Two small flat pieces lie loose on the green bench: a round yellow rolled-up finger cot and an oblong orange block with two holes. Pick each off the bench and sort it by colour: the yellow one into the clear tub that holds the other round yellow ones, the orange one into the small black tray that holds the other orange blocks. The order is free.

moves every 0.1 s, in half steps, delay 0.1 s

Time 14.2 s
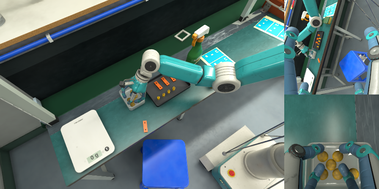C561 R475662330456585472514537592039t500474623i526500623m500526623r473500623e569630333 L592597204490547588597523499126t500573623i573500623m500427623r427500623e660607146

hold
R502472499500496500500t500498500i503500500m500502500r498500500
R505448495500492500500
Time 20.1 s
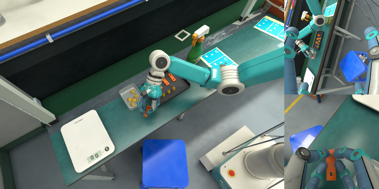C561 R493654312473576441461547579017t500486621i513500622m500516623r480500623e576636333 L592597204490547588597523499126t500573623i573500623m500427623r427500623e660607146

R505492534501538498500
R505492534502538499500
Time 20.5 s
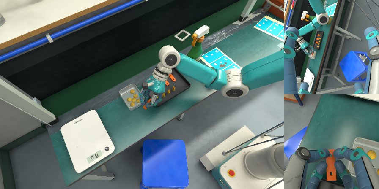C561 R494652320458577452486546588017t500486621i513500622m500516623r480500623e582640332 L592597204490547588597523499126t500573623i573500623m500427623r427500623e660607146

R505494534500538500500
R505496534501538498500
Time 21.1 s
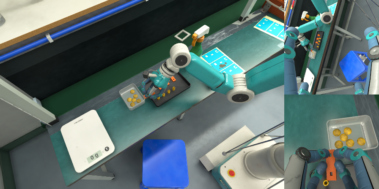C561 R495652331444579475525545585017t500486621i513500622m500516623r480500623e587643328 L592597204490547588597523499126t500573623i573500623m500427623r427500623e660607146

R505500540501538498500
R505502540501538498500
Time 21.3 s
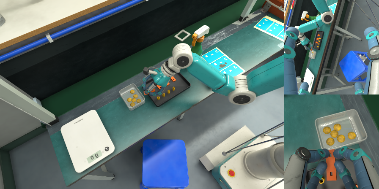C561 R496653337441579486541544580016t500486621i513500622m500516623r480500623e589644326 L592597204490547588597523499126t500573623i573500623m500427623r427500623e660607146

R504506545502538499500
R505512540502534499500
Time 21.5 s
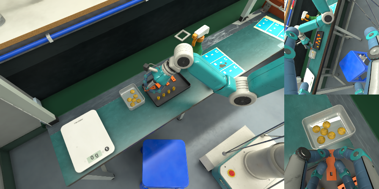C561 R496653340440580493549544575016t500486621i513500622m500516623r480500623e589644325 L592597204490547588597523499126t500573623i573500623m500427623r427500623e660607146

R505518534502528499500
R503512520502516499500
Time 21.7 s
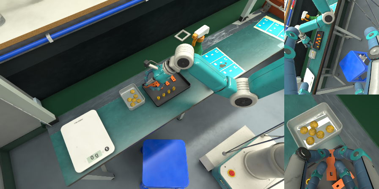C561 R496654345440580501559543568016t500486621i513500622m500516623r480500623e590644324 L592597204490547588597523499126t500573623i573500623m500427623r427500623e660607146

R502504508
R501498502500502500500
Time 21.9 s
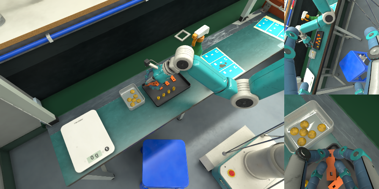C561 R497656347440580506564543564016t500486621i513500622m500516623r480500623e590645323 L592597204490547588597523499126t500573623i573500623m500427623r427500623e660607146

hold
hold
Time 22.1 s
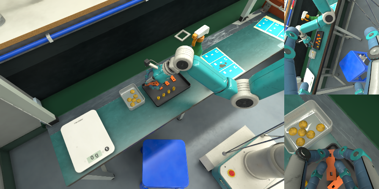C561 R497656348440580506564543564016t500486621i513500622m500516623r480500623e590645323 L592597204490547588597523499126t500573623i573500623m500427623r427500623e660607146

hold
hold
R505514496
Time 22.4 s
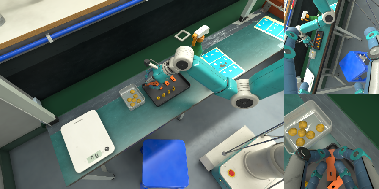C561 R497656348440580506564543564016t500486621i513500622m500516623r480500623e590645323 L592597204490547588597523499126t500573623i573500623m500427623r427500623e660607146

R507528496
R506532498
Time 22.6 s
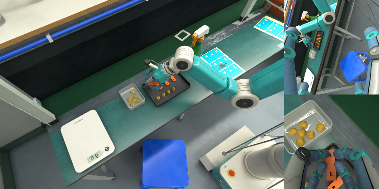C561 R497658347440580506564543564016t500486621i513500622m500516623r480500623e591645323 L592597204490547588597523499126t500573623i573500623m500427623r427500623e660607146

R502526499
R502514499499500498500t500498501i502500500m500499499r503500499
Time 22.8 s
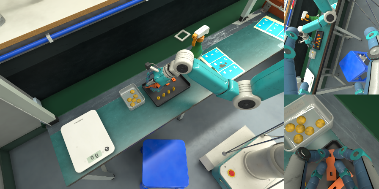C561 R497662347440580506564543564016t500486621i513500622m500516623r480500623e593646322 L592597204490547588597523499126t500573623i573500623m500427623r427500623e660607146

Rt500494502i507500501m500504500r499500500
Rt500492502i510500502m500507500r497500500
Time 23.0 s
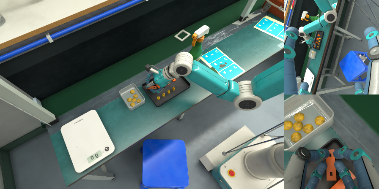C561 R498664347441581506564542564017t500486621i513500621m500516623r480500623e593646322 L592597204490547588597523499126t500573623i573500623m500427623r427500623e660607146

Rt500493501m500507500r497500500
hold
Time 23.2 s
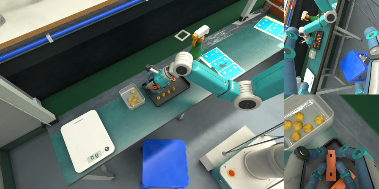C561 R498664347441581506565542564025t500481623i518500622m500519623r479500623e593646322 L592597204490547588597523499126t500573623i573500623m500427623r427500623e660607146

Rm500502500
hold
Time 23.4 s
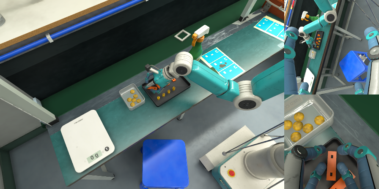C561 R498664347441581506565542564032t500478623i522500623m500523623r477500623e593646322 L592597204490547588597523499126t500573623i573500623m500427623r427500623e660607146

hold
hold
R502470501t500491500i509500500m500508500r492500500
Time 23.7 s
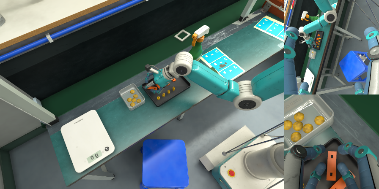C561 R498664347441581506565542564033t500477623i523500623m500523623r477500623e593646322 L592597204490547588597523499126t500573623i573500623m500427623r427500623e660607146

R502440501501500502500t500483500i517500500m500517500r483500500
R510416499501500504500t500478500i522500500m500522500r478500500e481492505
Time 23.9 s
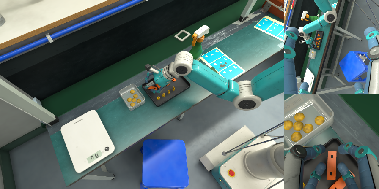C561 R498661347441581506565542564035t500475623i524500623m500524623r476500623e592646322 L592597204490547588597523499126t500573623i573500623m500427623r427500623e660607146

R524406498502498506500e485492506
R546412496502498506500
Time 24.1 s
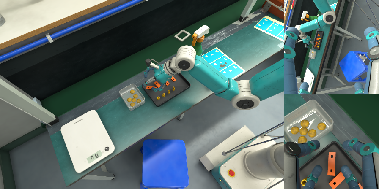C561 R498653347440580507564543564061t500462623i536500624m500536623r464500623e590645323 L592597204490547588597523499126t500573623i573500623m500427623r427500623e660607146

R566426492500500506500m500505500r495500500
R580450491500500506500
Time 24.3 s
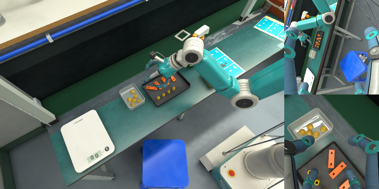C561 R503643346438578507562544565077t500454623i544500624m500544623r456500623e590645323 L592597204490547588597523499126t500573623i573500623m500427623r427500623e660606146

R582468490502500506500
R566478492i501500500e537516498
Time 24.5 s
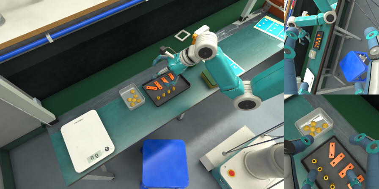C561 R511637345436576507561546565079t500454623i546500623m500546623r454500623e593646321 L592597204490547588597523499126t500573623i573500623m500427623r427500623e660607146

R544482494
R520488499
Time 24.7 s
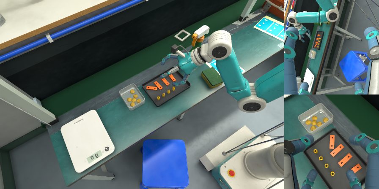C561 R519635344435575507561546565079t500454623i546500623m500547623r453500623e598648321 L592597204490547588597523499126t500573623i573500623m500427623r427500623e660607146

R506494500
hold
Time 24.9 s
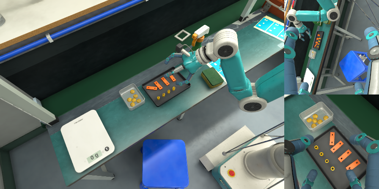C561 R521633344435576507561546565079t500454623i546500623m500547623r453500623e599648321 L592597204490547588597523499126t500573623i573500623m500427623r427500623e660607146

hold
hold
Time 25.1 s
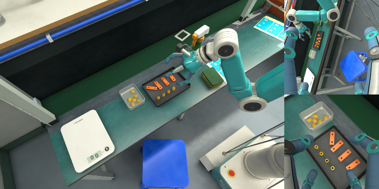C561 R521633344435576507561546565079t500454623i546500623m500547623r453500623e598648321 L592597204490547588597523499126t500573623i573500623m500427623r427500623e660607146

hold
hold
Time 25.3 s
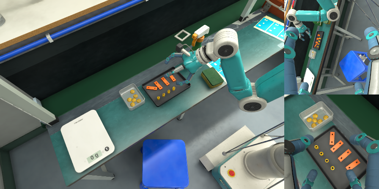C561 R521633344435576507561546565079t500454623i546500623m500547623r453500623e598648321 L592597204490547588597523499126t500573623i573500623m500427623r427500623e660607146

hold
hold
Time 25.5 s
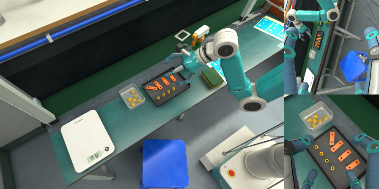C561 R521633344435576507561546565079t500454623i546500623m500547623r453500623e598648321 L592597204490547588597523499126t500573623i573500623m500427623r427500623e660607146

hold
hold
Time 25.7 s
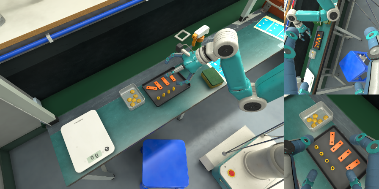C561 R521633344435576507561546565079t500454623i546500623m500547623r453500623e598648321 L592597204490547588597523499126t500573623i573500623m500427623r427500623e660607146

done
